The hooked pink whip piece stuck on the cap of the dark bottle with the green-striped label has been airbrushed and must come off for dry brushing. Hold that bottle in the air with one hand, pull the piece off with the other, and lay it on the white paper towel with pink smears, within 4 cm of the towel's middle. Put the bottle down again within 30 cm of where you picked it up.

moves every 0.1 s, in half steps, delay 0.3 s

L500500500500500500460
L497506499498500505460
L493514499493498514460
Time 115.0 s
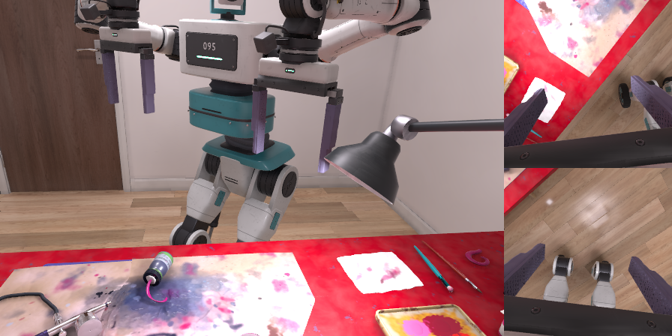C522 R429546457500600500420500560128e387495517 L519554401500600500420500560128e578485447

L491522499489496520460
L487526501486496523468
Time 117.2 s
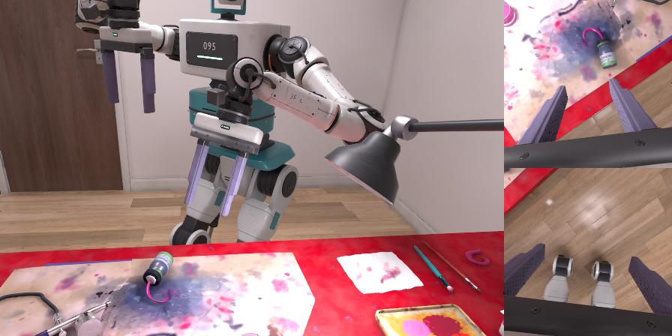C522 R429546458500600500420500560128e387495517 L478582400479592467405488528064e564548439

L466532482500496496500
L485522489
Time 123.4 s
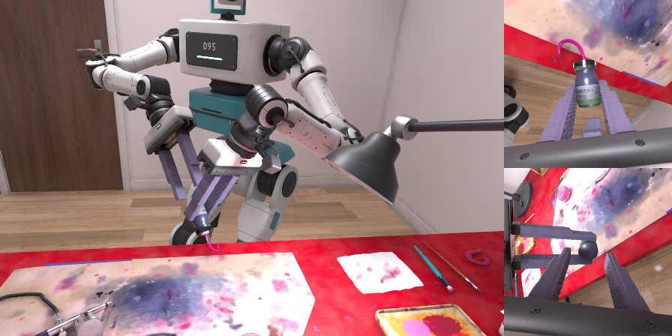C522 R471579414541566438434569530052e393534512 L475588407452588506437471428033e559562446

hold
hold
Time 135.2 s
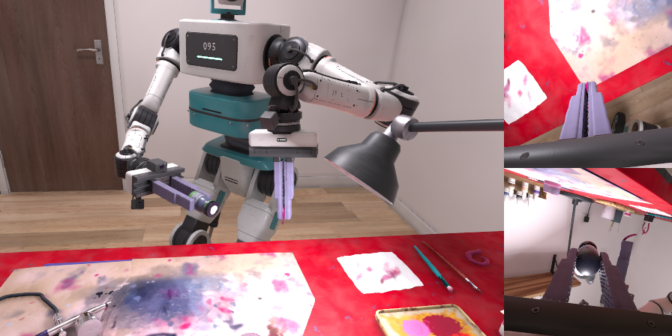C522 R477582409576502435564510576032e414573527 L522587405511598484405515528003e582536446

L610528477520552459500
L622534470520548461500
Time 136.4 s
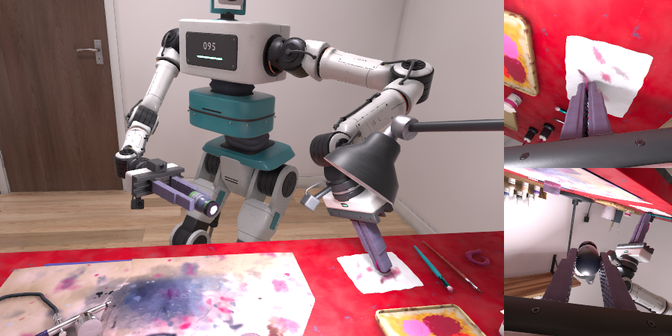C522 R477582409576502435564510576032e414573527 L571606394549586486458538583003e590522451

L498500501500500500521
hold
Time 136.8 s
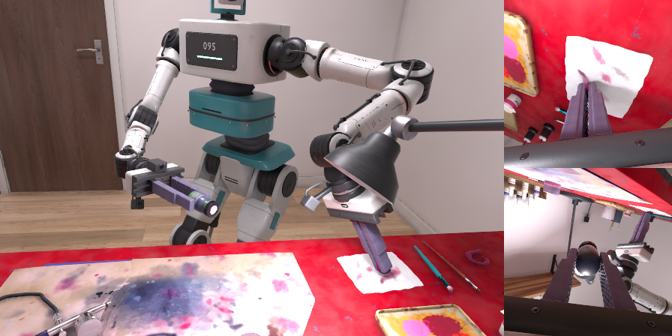C522 R477582409576502435564510576032e414573527 L571606394549586485458538583003e590522451

hold
hold
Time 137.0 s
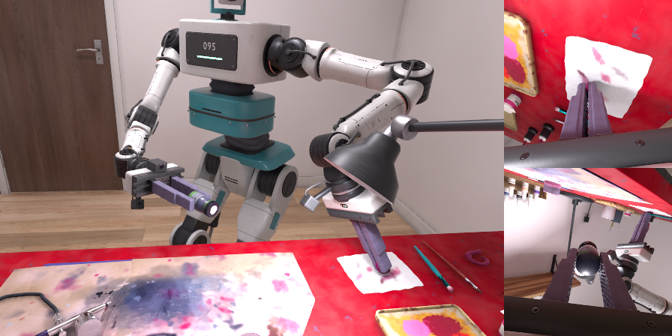C522 R477582409576502435564510576032e414573527 L571606394549586485458538583005e590522451

R500500500499500503500 L500500504
R502502499497500508500 L494500511
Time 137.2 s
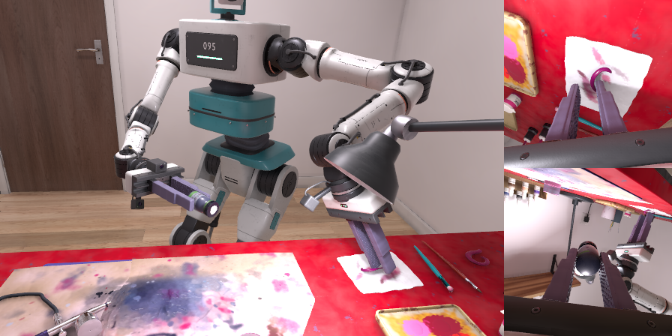C522 R477582409576502435564510576032e414573527 L571606394549586485458538583024e590522451

R501502497491502519500 L491500519
R500504496485502530500 L488500527
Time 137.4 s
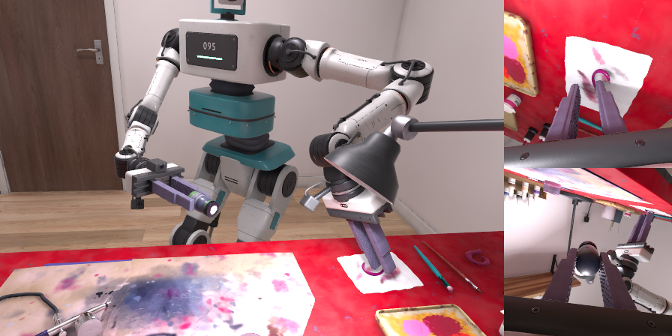C522 R477582409576502435564511576032e414573527 L571606394549586485458538583024e590522451

R500504496481502538500 L486496528
R500504496480500541500 L487492525
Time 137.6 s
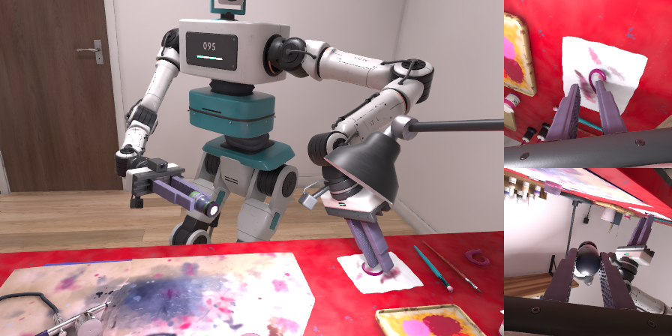C522 R477582409576505435564515575032e414573527 L570606395549586485458538582024e590522451

R499504498481498543500 L487482521
R499506498481498543500 L486466513
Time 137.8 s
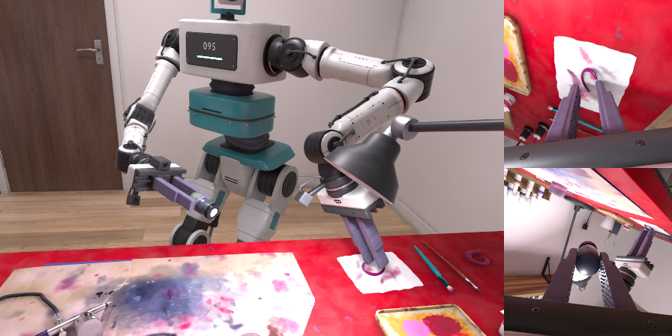C522 R477583408574510434562528573032e412572526 L569606399549586485458538583024e591521452

R501506497481496543500 L469446504498492505500
R498506496483494542500 L443434505492478517500
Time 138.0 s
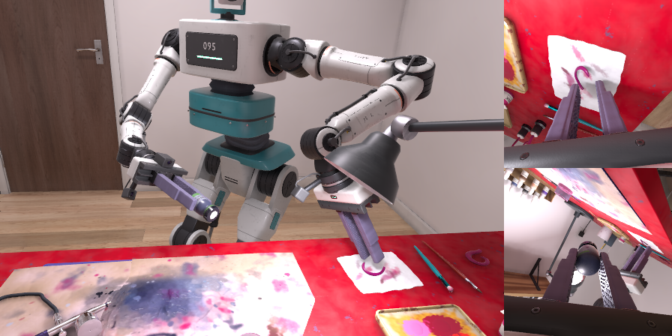C522 R477583408572517433556543571032e409570526 L567605401549586485458538583024e591520452

R498504496483494542500 L424436506488464529500
R499504498484492544500 L420444506487452536500
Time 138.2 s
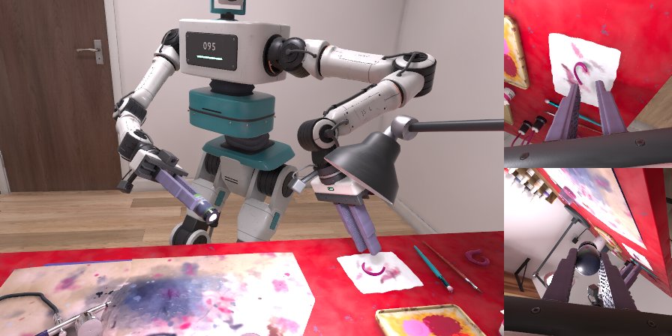C522 R477584408569523432547557567032e405567524 L565600402548586485457538582024e591518452

R499504498484490544500e487466479 L422456505489446540500
R497506499486490543500 L424466504490442539500
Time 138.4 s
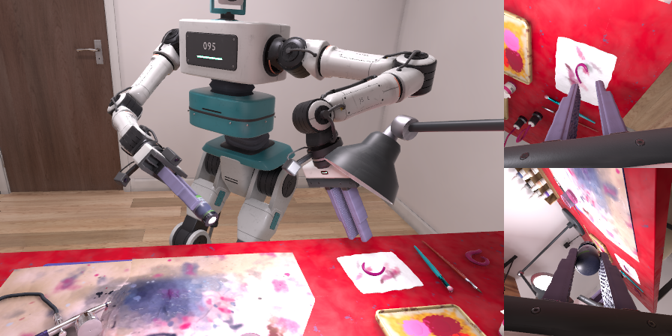C522 R477585407567530432535568564032e402563522 L558593403543589486446537575024e591518452

R499504498488488542500 L425470503495442539500
R499504498488486542500 L427472503499442539500
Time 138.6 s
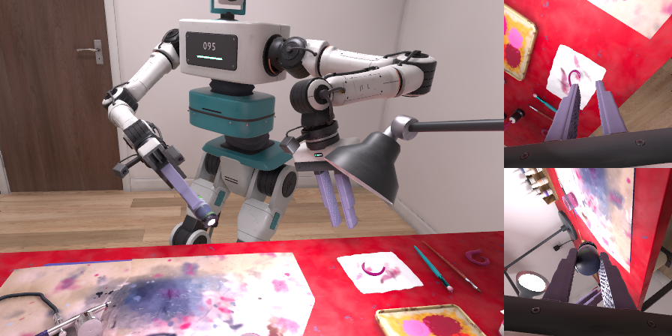C522 R477585407563536432520577560032e400558520 L549587403532594489427531561024e591518451

R499504498488484542500 L427474503503440538500
R499504498488484542500 L427476503507440536500
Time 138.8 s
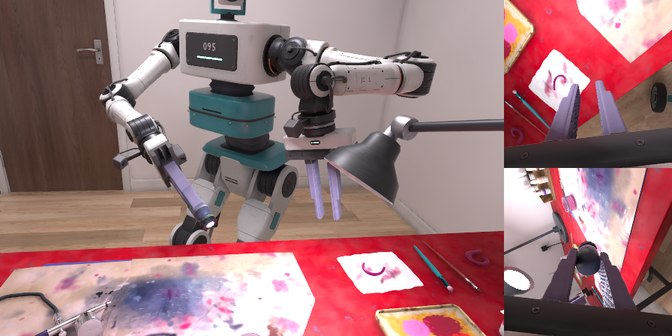C522 R477586407559543432505583556032e399555518 L540583404519598492412521542024e590518451

R499504498490484543500 L426476501510440535500
R500504500490482543500 L425478503514440533500
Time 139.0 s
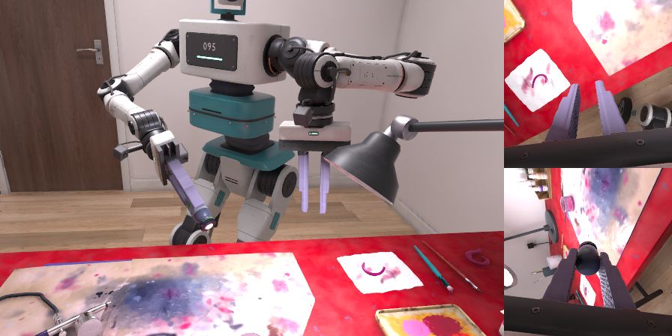C522 R477586407556549433488585551032e398551516 L532580404506600495402507521024e590519451

R499504498491480541500 L421480503517440534500
R497504499492480538500 L416480503521442534500
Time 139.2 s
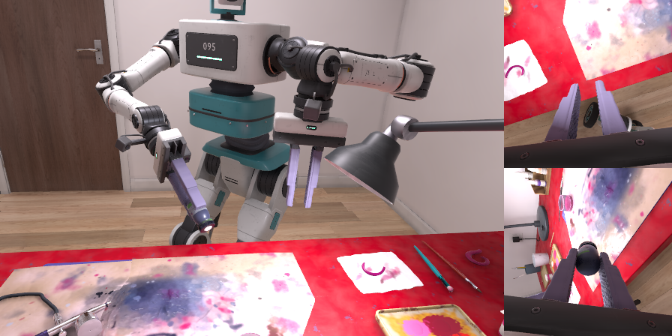C522 R477587406551554434471584546032e399547513 L524577404493600497400493498024e589520450

R499504498494484533500 L408482504525444533500e478526483
R499502498497488523500 L399486504528446530500
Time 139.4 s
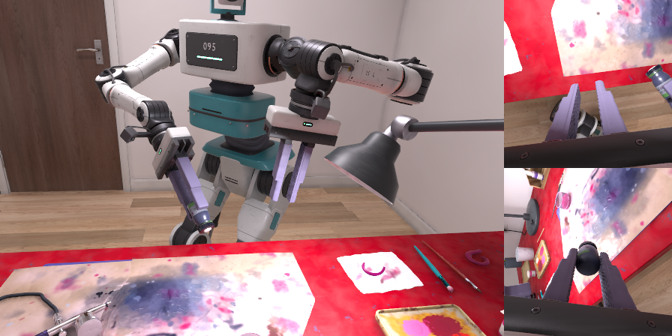C522 R477587406547560435454579540032e400543511 L516575405481598500405482474024e588522449

R500500500498494512500 L401496503524456525500
L412510503515474515500
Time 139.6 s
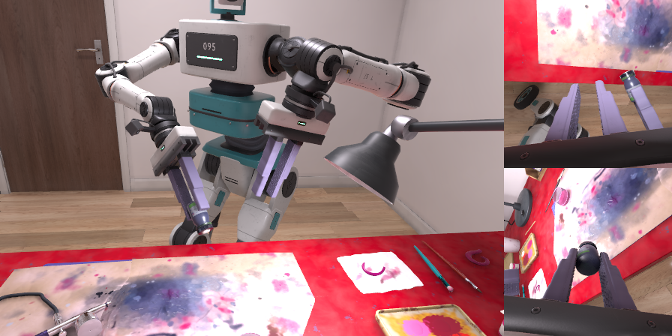C522 R476587406543564437440573534032e401539508 L506573405468595503416473452024e587525448

R500500500500500500500 L434518504507490506500
L460520502
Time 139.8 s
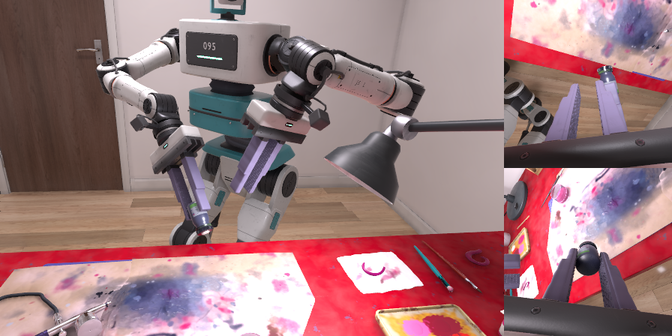C522 R476587406540567437434568531032e403536507 L495571405457590505431471434024e583529445

L483516501
L496508500
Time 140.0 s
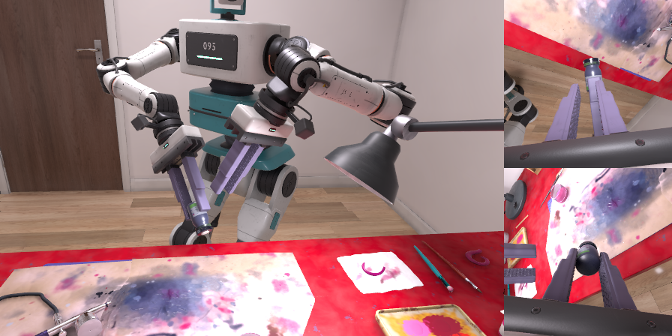C522 R476587406540567437433568531032e403535507 L486573406453588506437472428024e578534443

hold
hold
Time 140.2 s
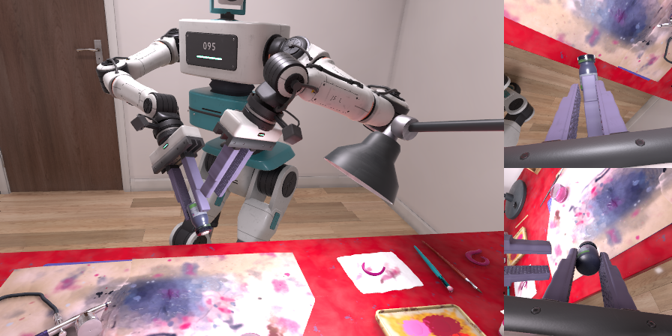C522 R476588406540567437433568530032e403535507 L482575406453588506437472427024e574538441

hold
L500500500500500500530
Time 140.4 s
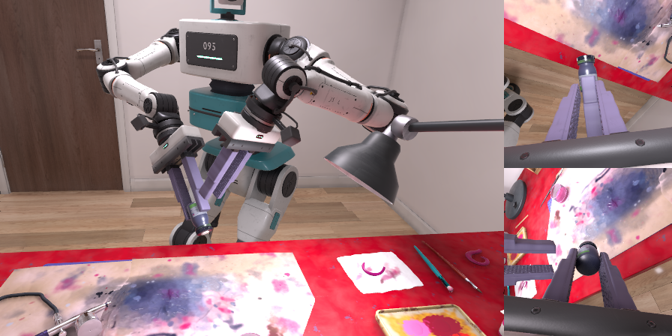C522 R476587406540567437433568530032e403535507 L482576406453588506437472428024e574538441

hold
hold
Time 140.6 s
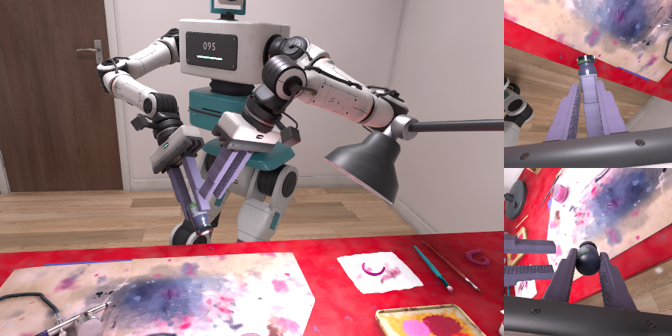C522 R476587406540567437433568531032e403535507 L482576406453588506437471428024e574538441

hold
hold
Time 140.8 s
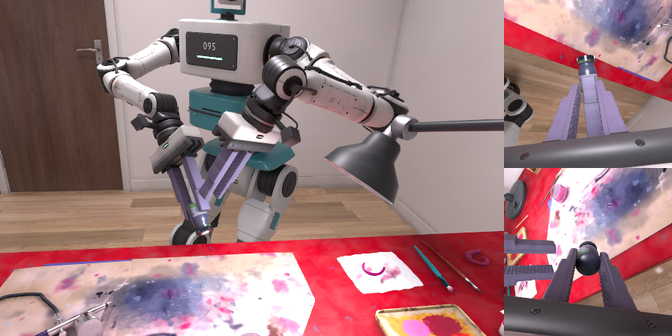C522 R476587406540567437433568531032e403535507 L482576406453588506437471428026e574538441

hold
L496504502
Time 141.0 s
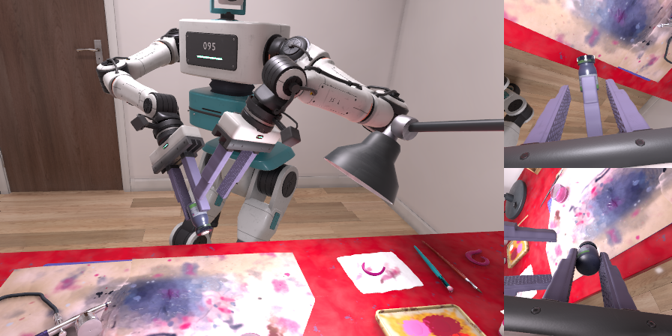C522 R476588406540567437433568531032e403535507 L482576406453588506437471428054e574538441

L492516501
L484530503
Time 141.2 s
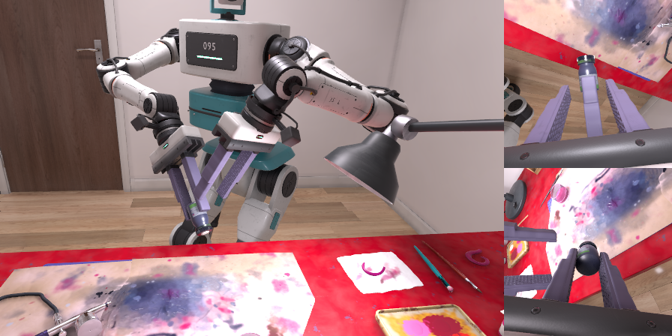C522 R476588406540567437433568531032e403535507 L482576406453588506437471428054e574538441

L477540503
L477542503
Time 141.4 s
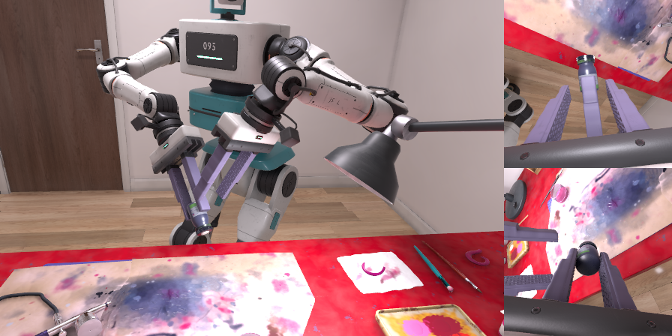C522 R476587406540567437433568531032e403535507 L481577406453588506437471428054e574538441

L481538502
L486528502
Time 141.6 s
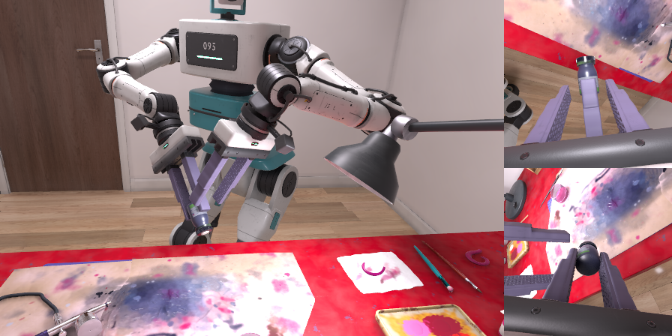C522 R476588406540567437433568531032e403535507 L479581406453588506437472428054e573540441

L490516502499500503500
L496508502
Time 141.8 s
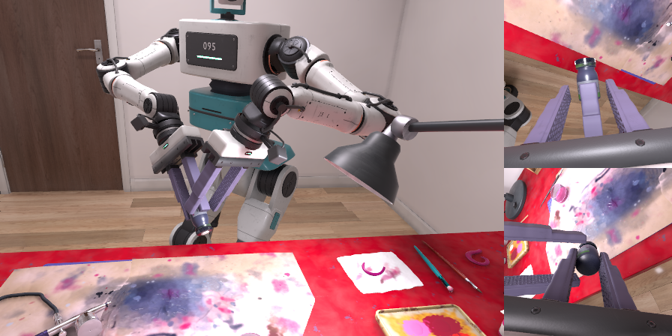C522 R476588406540567437433568531032e403535507 L477585407453588506437472428054e571542441

hold
L499500498
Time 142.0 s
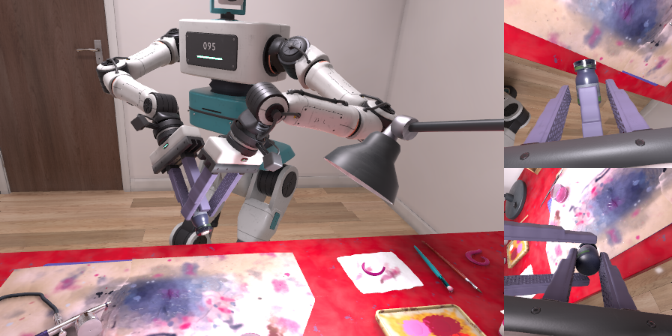C522 R476587406540567437433568531032e403535507 L475588407453588506437471428054e570544441

hold
L500500500
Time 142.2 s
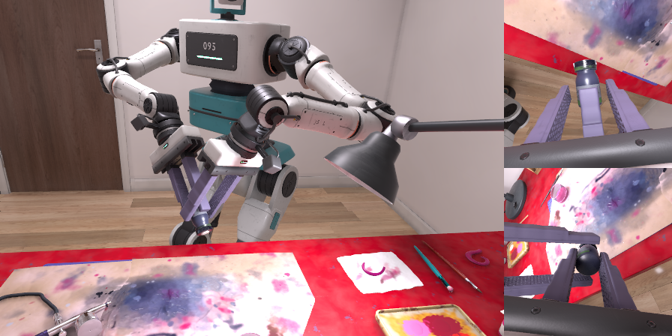C522 R476587406540567437433568531032e403535507 L475589407452588506437471428054e570544441

L500500500500500500460
L500500500500500500460
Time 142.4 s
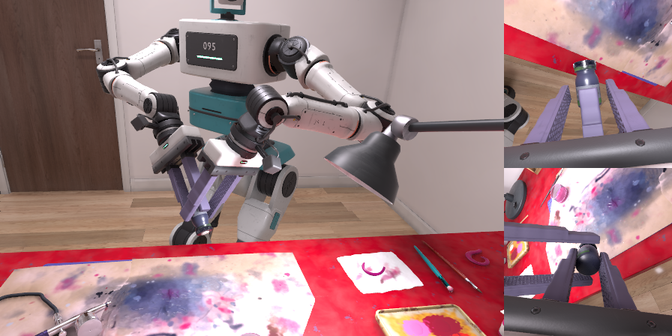C522 R476587406540567437433568531032e403535507 L475589407452588506437471428054e570544441

L500500500500500500460
L500500500500500500460
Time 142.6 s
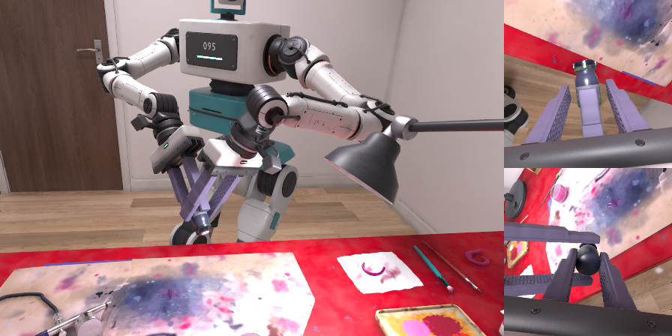C522 R476587406540567437433568531032e403535507 L475589407452588506437471428054e570544441

L500500500500500500466
hold
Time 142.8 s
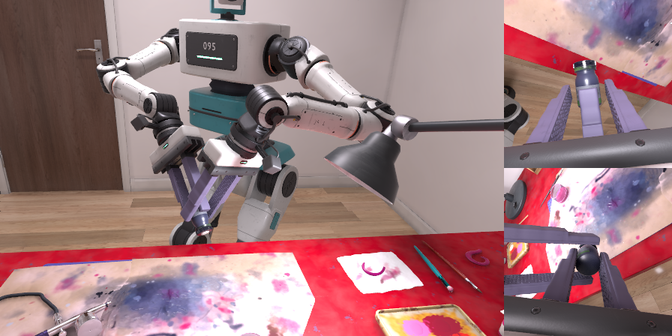C522 R476587406540567437433568531032e403535507 L475589407452588506437471428051e570544441

hold
hold
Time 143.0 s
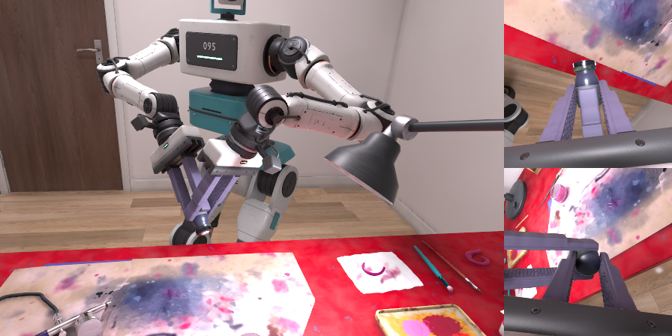C522 R476587406540567437433568531032e403535507 L475589407452588506437471428033e570544441

hold
hold
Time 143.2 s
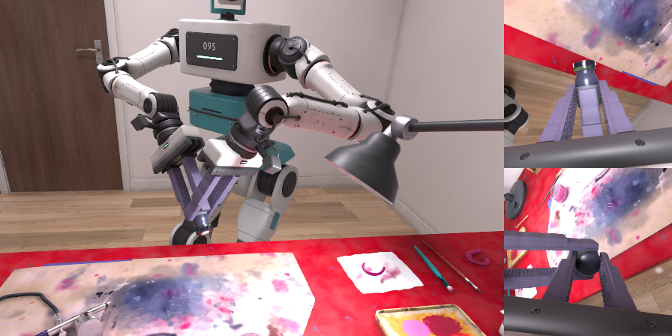C522 R476587406540567437433568531032e403535507 L475589407452588506437471428033e570544441

R500500500500500500520
hold
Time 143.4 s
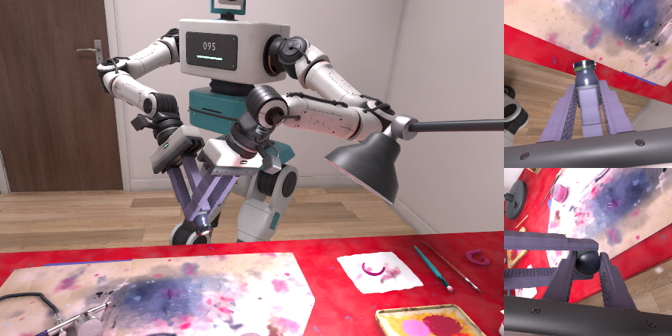C522 R476587406540567437433568531032e403535507 L475589407452588506437471428033e570545441

hold
hold
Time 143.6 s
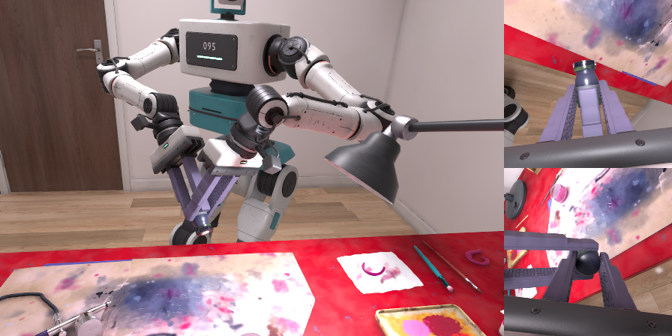C522 R476587406540567437433568531032e403535507 L475589407452588506437471428033e570545441

hold
hold
